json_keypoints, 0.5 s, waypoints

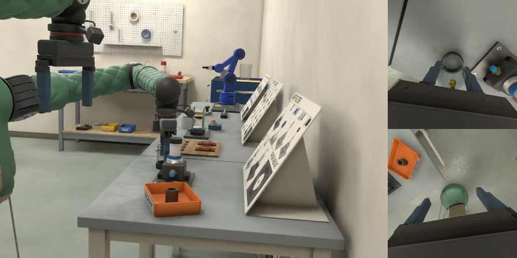R 541 -144 1061, 0 0 -100, -10 -100 0, 110. L 545 369 846, 0 0 -100, 55 -84 0, 54. Camera 1039 -846 1166, -31 93 -17, 95 32 5
{"right": {"points": [540.6, -144.0, 1180.7, 547.4, -79.4, 1060.6, 534.4, -208.7, 1060.7]}, "left": {"points": [544.5, 369.3, 966.3, 564.8, 338.1, 846.3, 524.5, 400.0, 846.2]}}

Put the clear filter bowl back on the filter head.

{"right": {"points": [540.6, -144.1, 1180.7, 547.3, -79.5, 1060.7, 534.3, -208.9, 1060.7]}, "left": {"points": [556.4, 353.0, 1048.1, 577.3, 329.3, 928.0, 534.5, 376.9, 928.2]}}
